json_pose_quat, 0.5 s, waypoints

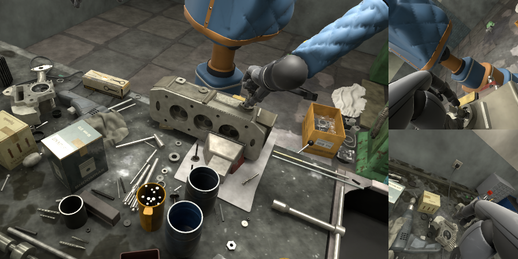R 524 79 366, 0 0 -100, 100 0 0, 96, tips 17 -13 122, 29 106 123, 6 107 125, -18 107 121. L 222 425 185, 15 -28 -95, 54 83 -17, 8, tips 16 -30 123, 25 -65 125, 6 -45 63, -14 -43 56. Camera 712 892 647, -42 -61 -68, -87 49 9
{"right": {"position": [0.524, 0.079, 0.366], "rotation": [0.000, 0.707, 0.707, -0.001], "gripper": 0.096, "thumb": [0.017, -0.013, 0.122], "index": [0.029, 0.106, 0.123], "middle": [0.006, 0.107, 0.125], "ring": [-0.018, 0.107, 0.121]}, "left": {"position": [0.222, 0.425, 0.185], "rotation": [0.111, 0.268, 0.950, -0.119], "gripper": 0.008, "thumb": [0.016, -0.030, 0.123], "index": [0.025, -0.065, 0.125], "middle": [0.006, -0.045, 0.063], "ring": [-0.014, -0.043, 0.056]}}

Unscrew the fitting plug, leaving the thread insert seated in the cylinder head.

{"left": {"position": [0.220, 0.421, 0.185], "rotation": [0.038, 0.703, 0.693, -0.156], "gripper": 0.009, "thumb": [0.016, -0.029, 0.124], "middle": [0.006, -0.044, 0.073], "ring": [-0.013, -0.041, 0.065]}}
